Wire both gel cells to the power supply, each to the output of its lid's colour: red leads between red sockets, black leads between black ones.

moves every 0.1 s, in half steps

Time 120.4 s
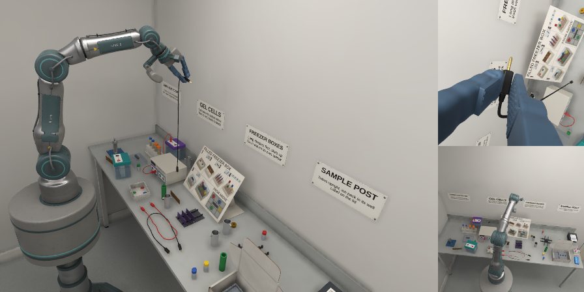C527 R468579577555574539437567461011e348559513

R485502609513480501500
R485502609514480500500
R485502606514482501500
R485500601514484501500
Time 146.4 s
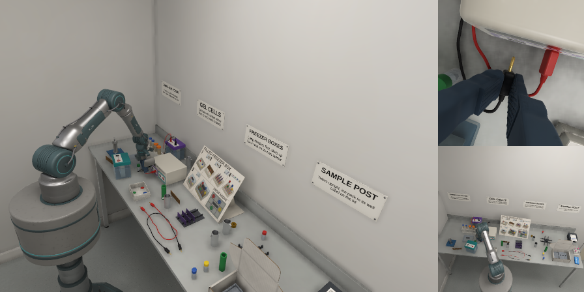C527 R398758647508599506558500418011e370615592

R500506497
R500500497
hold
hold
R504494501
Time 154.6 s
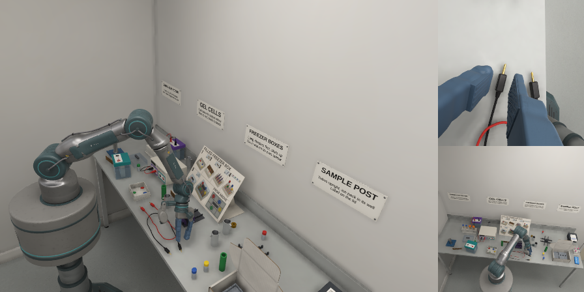C527 R471753493499589455408482466024e424613517

hold
hold
hold
R496508500500498500500
R494520499
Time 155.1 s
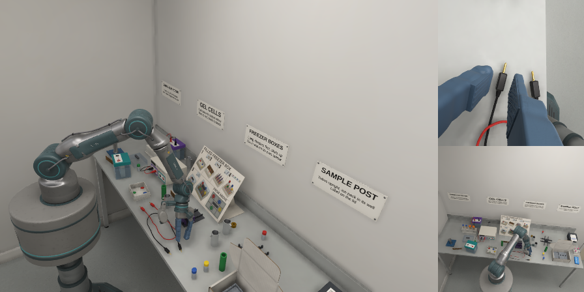C527 R471754493499589455408482466024e424613517

R493532501499496497500
R493538501499496497500
R493536501
R496528500
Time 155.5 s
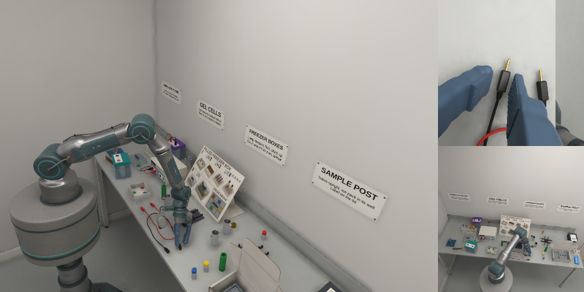C527 R470762493501589455408483464024e427619518

R497518501
R497510501
hold
R497504501500500500476
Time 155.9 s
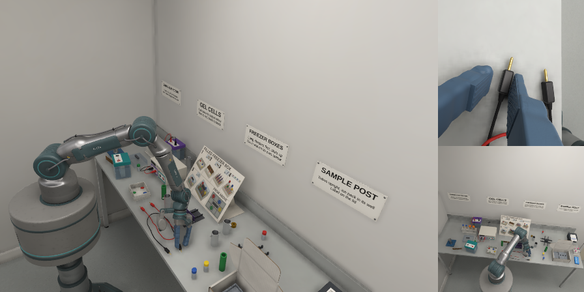C527 R470765493501589455408483464024e428621518

hold
hold
hold
hold
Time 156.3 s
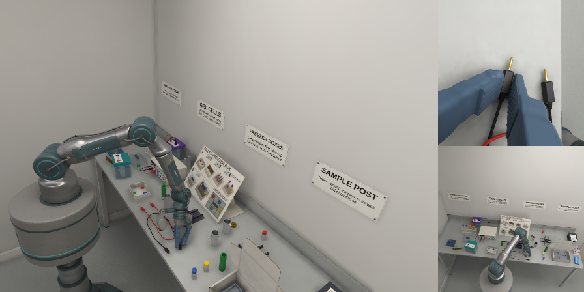C527 R470765493501589455408482464011e428621518

hold
R496500500
R496494500
R496482500
R496464500
R496448500
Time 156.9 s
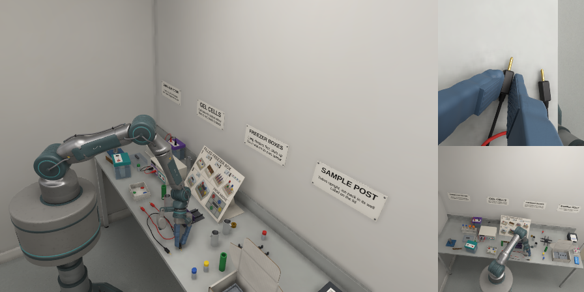C527 R470762493501589455408483464011e427618518

R497440501
R498450499
R498474499
hold
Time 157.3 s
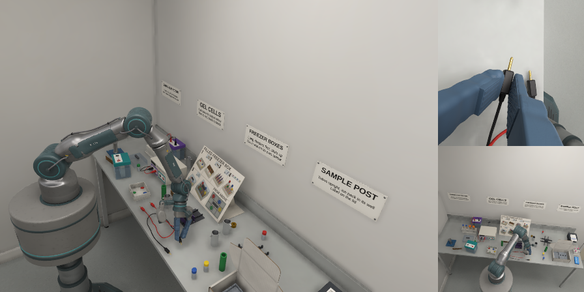C527 R470752493501589455408483464011e423611517

hold
hold
hold
R494492504
R490486506499502502500
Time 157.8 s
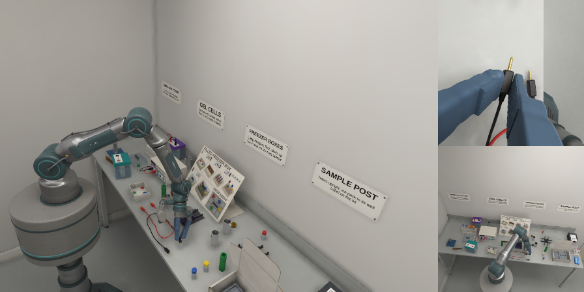C527 R470752493501589455408483464011e423611517

R484476510
R478468514498504504500
R469458518498506504500
R465450523499508506500
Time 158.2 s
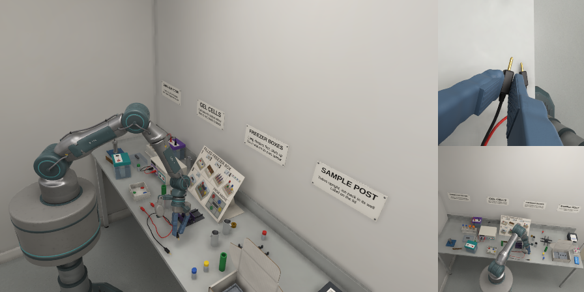C527 R466746496498589454408480467011e420606519

R457440526498510508500
R451432530499510508500
R443424536500510509500
R436420538502512512500
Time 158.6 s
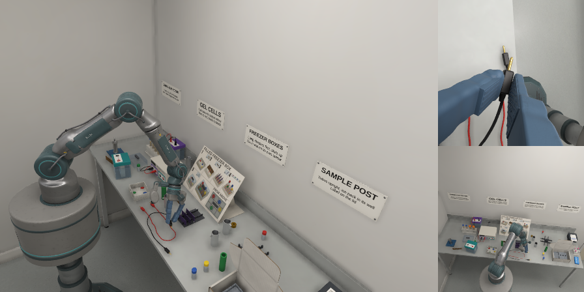C527 R456732502490588454407475473011e411595523

R436416541502512512500
R440416538503512510500
R446414535506510507500
R453412530507510505500
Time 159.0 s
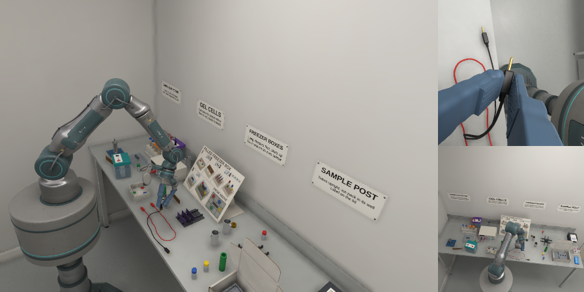C527 R444715510481588457406471480011e398582524

R462408525508510503500
R472408522508508501500
R483406516509508497500
R493402508509506492500
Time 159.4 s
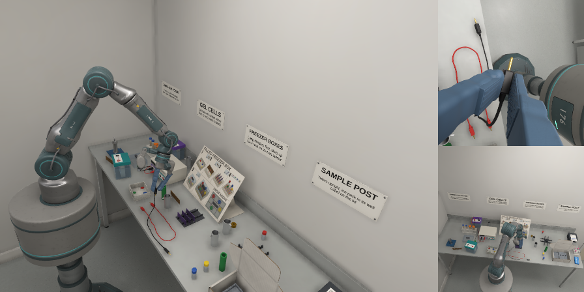C527 R438695515480591463405472484011e384571521

R503398503509506488500
R509398498510504486500
R514396493510504484500
R518394492509504479500
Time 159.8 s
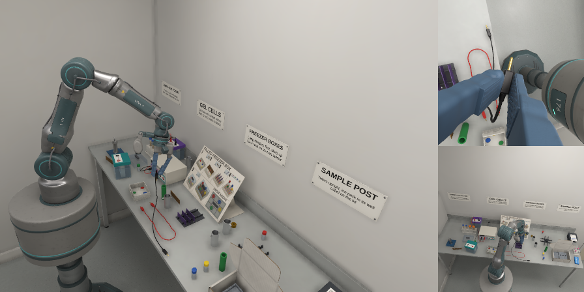C527 R441674515488595471402484486011e368564515

R518394491508504479500
R518394491508502477500
R520394489508500477500
R520392491507500477500
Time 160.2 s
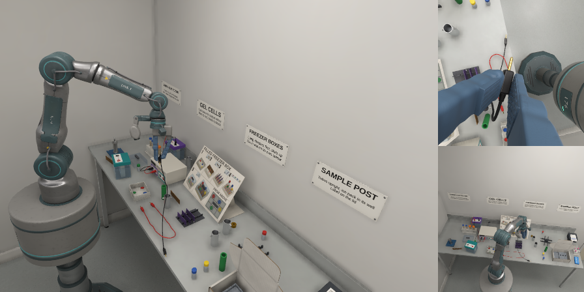C527 R445654513502597476401499487011e353559511

R519392491507500475500
R519392490505498474500
R519392490505498474500
R519392492505496472500
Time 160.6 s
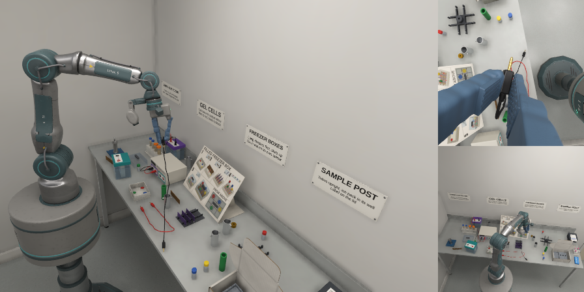C527 R449631511520596481402517487011e342558508

R519390490503496472500
R519390490501496472500
R519390490501496472500
R519392490501496472500
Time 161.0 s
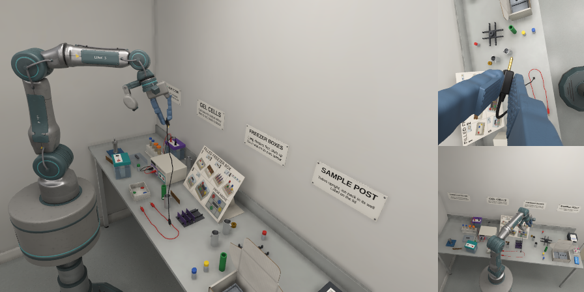C527 R454608509539591484408537484011e334558507

R517398490500496474500
R513406489498496476500
R511416491498498478500
R507428493498498482500
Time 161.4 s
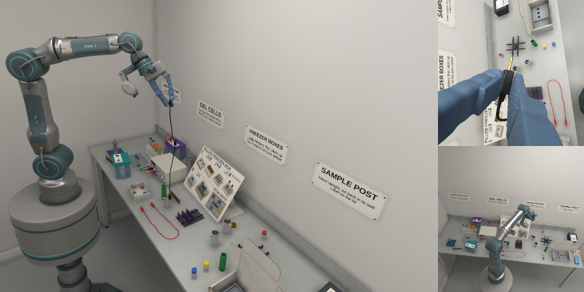C527 R459585506557581486418554482011e330558507

R504442494497498486500
R504454496497498488500
R502466498499498490500
R500478498
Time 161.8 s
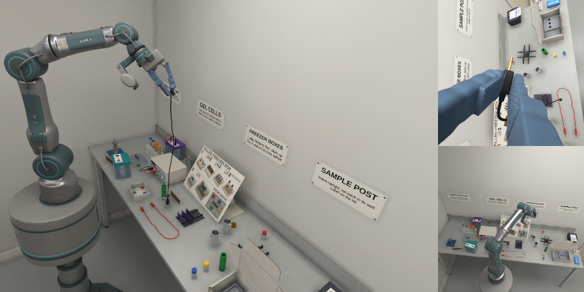C527 R460576506563576485423560479011e329558507

hold
R496496500500500498500
R496498500
hold
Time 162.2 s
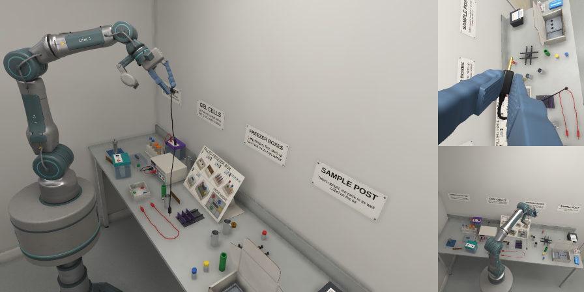C527 R460574505565575485424562479011e329558507

hold
hold
hold
hold
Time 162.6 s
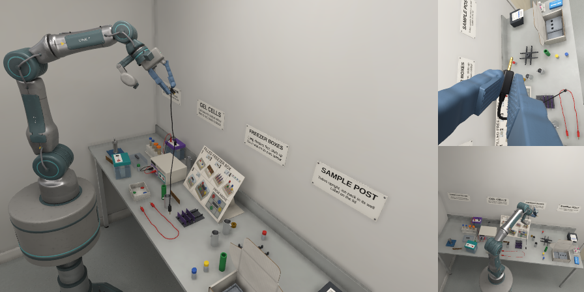C527 R460574505565575485424562479011e329558507

hold
hold
hold
hold
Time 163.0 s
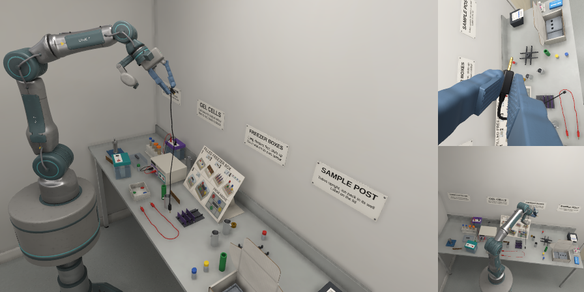C527 R460574505565575485424562479011e329558507

hold
hold
hold
hold
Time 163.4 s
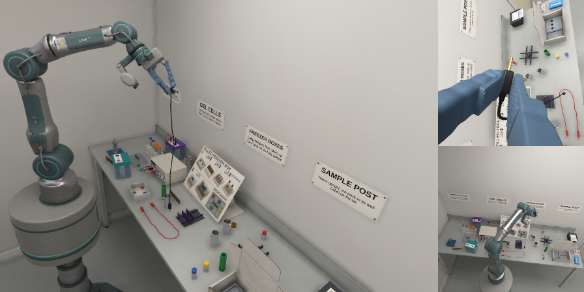C527 R460574505565575485424562479011e329558507

R496498504500498500500
R497498510
R499498516502496500500
R498498524502494502500
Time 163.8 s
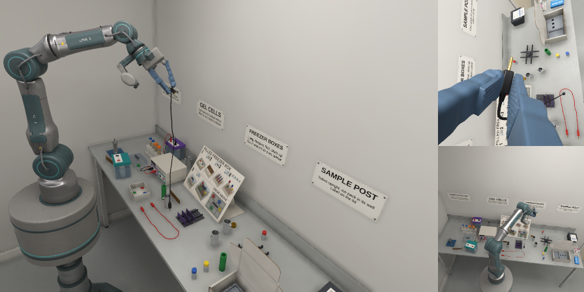C527 R461574507565575487425562478011e329558507

R497498530502492502500
R498500536502490502500
R501500542504488500500
R501500549504488501500
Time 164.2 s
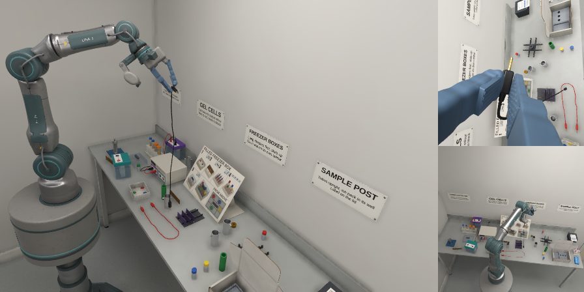C527 R461575515565576492425561474011e331558507

R501500557504486501500
R502500564504482503500
R501500570503480503500
R501500577504480501500
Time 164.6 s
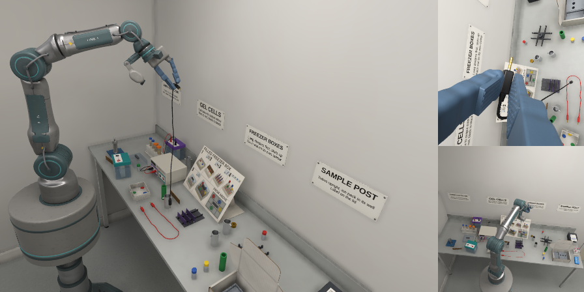C527 R462575526564577500427560467011e334557507

R500500584504480499500
R499500590504478499500
R500502598506474502500
R498502603506474502500
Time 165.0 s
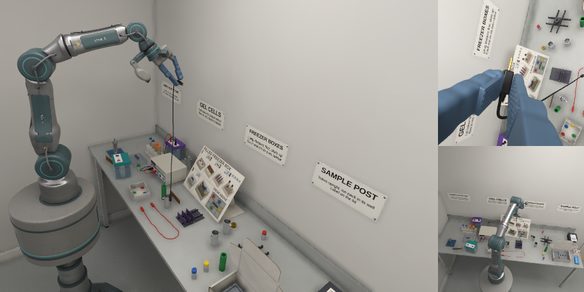C527 R463576548562577513434561456011e339558509

R498500606504474500500
R495500606505474498500
R494500608507474497500
R496500608507474497500
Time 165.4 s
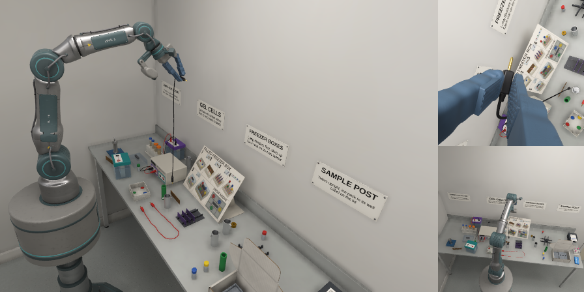C527 R463577568559577525441562448011e345558513

R495500608506474495500
R498500608507476495500
R497500606507478495500
R497500605508478494500
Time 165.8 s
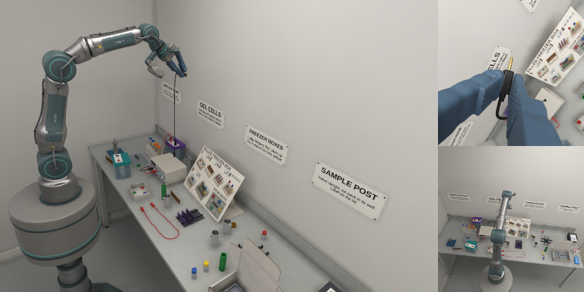C527 R463577595555574539455566440011e352560519

R495500600507478493500
R492500593507482493500
R493500585508484494500
R492500577508484494500
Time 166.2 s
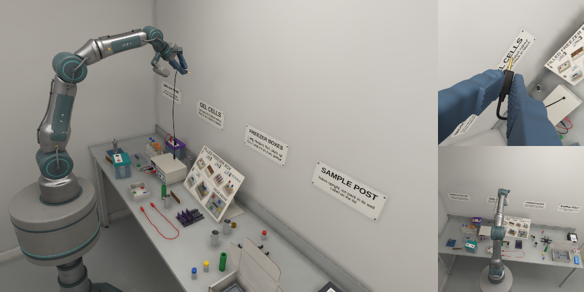C527 R462578616552569550466570437011e358562526

R493498570508486494500
R492500565507488495500
R493500558505490494500
R492500550504492495500
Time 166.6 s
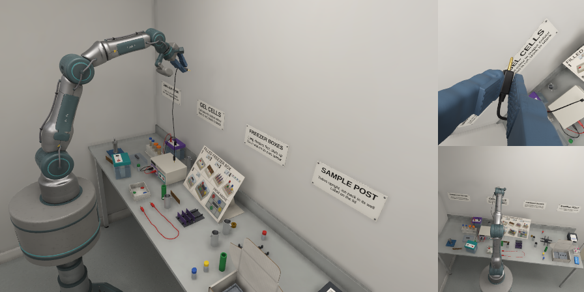C527 R462579629550566557474574438011e361564532

R493498542505492497500
R496498535505494497500
R496498528505494497500
R497498523
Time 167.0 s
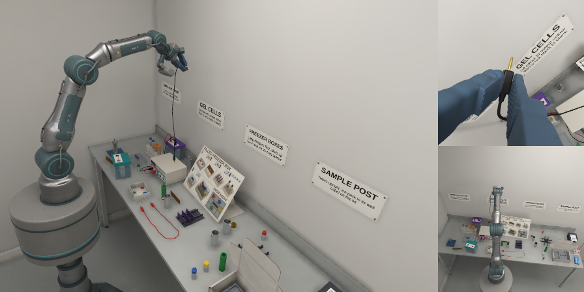C527 R461579639548562561479576439011e363566536

R496496514503498498500
R498498508502498499500
hold
R499498498
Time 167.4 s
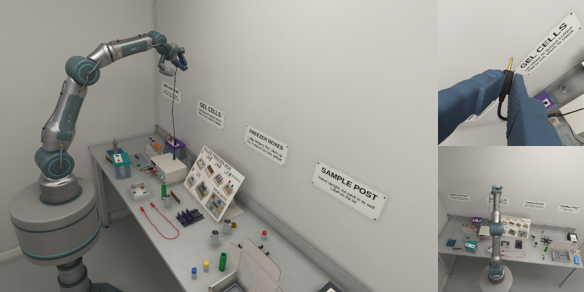C527 R461579642548561563481577439011e364567537

hold
hold
hold
hold
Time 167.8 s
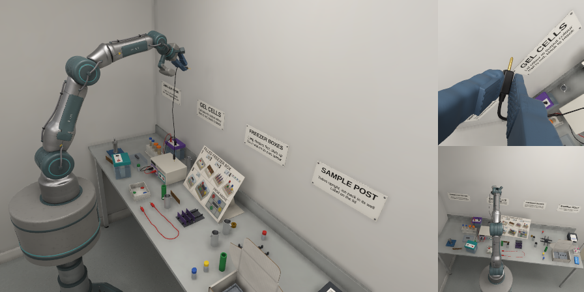C527 R461579642548561563481577439011e364567537

hold
R499498494
hold
hold
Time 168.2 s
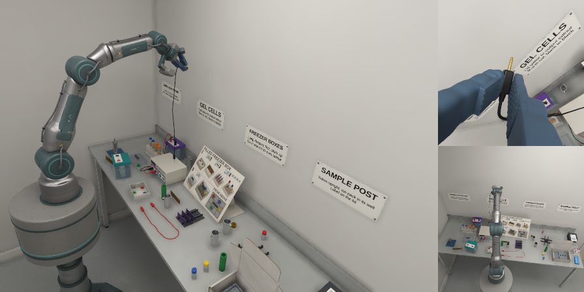C527 R461580642548561563481577439011e364567537

hold
hold
hold
hold
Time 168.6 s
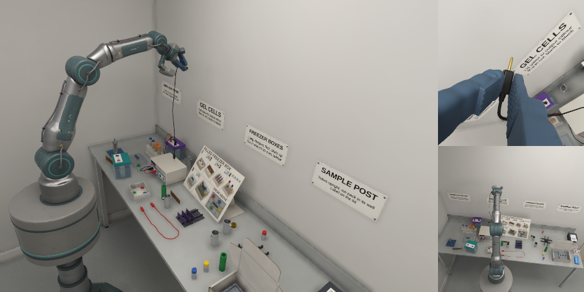C527 R461580641548561563481577439011e364567537

hold
hold
hold
hold
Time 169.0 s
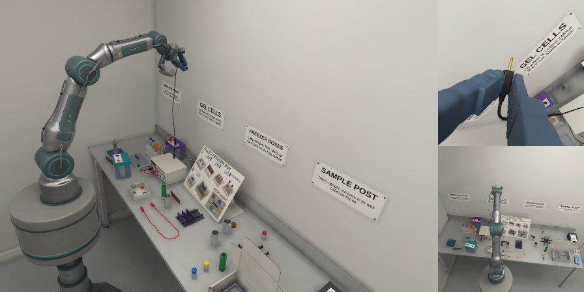C527 R461580641548561563481577439011e364567537

R498502497
R498510497498500501500
R495520496495498503500
R491530496492496507500
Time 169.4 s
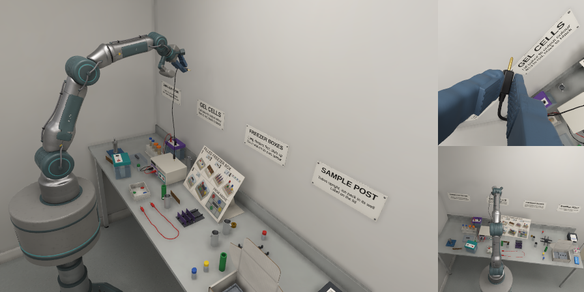C527 R461582641547563562481576438011e364567537

R485538494490496510500
R480546492488496511500
R472554490484494513500
R463562485483490515500
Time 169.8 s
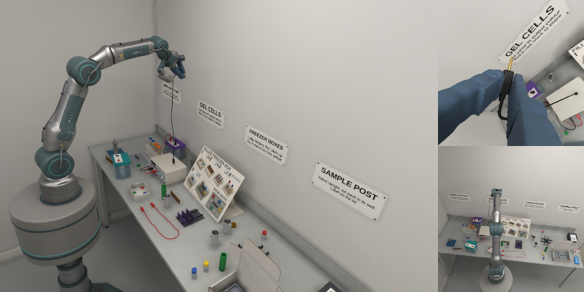C527 R458591641541570558477570432011e365567538

R454568482481488520500
R447574480479488522500
R441576479478488524500
R436576478478486526500
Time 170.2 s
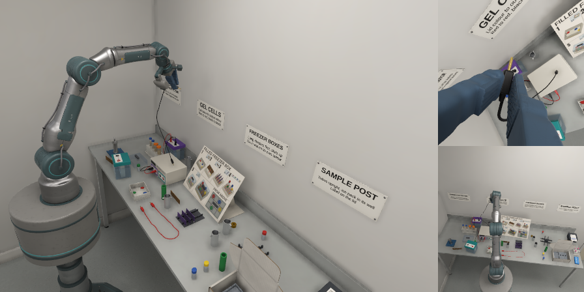C527 R446609637523584549474553420011e365567538

R435574479478486527500
R439574480479486526500
R445578485481486527500
R450582491483488527500
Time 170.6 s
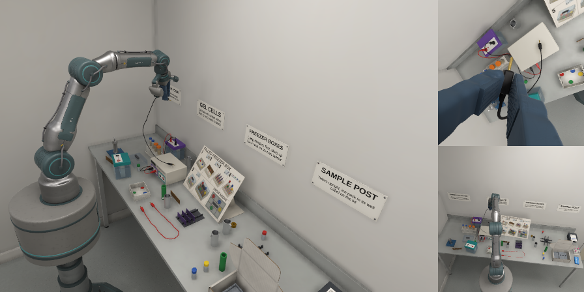C527 R435623634504593538474537411011e366569541

R457584494486488526500
R463586498487488523500
R468588503489490525500
R471592510490492524500
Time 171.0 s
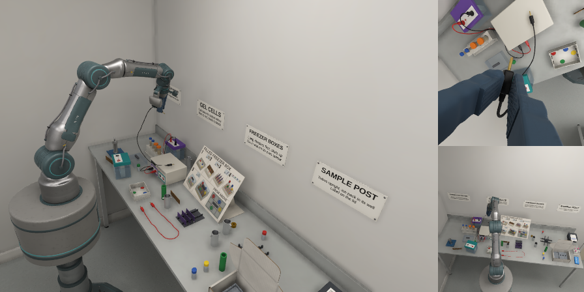C527 R425644633481595526476521405011e372574547

R478598512492494524500
R480600514494496521500
R476596514495496521500
R468592516496494523500
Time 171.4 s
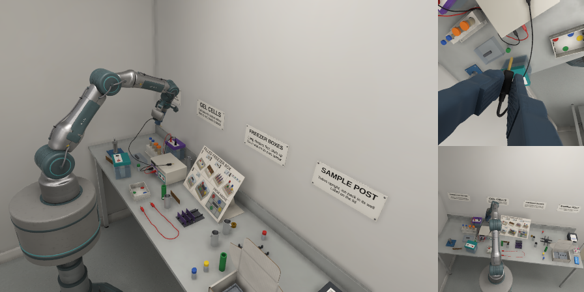C527 R420666637464591520478512403011e380583556

R460586515496494523500
R452578514496494525500
R441570513496492525500
R433564512498490527500
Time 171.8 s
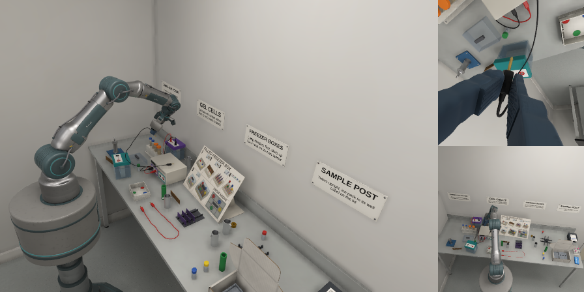C527 R410684641447584514481505402011e385593565

R423556513498490527500
R415548513498490527500
R407538513497488529500
R401532513497486530500
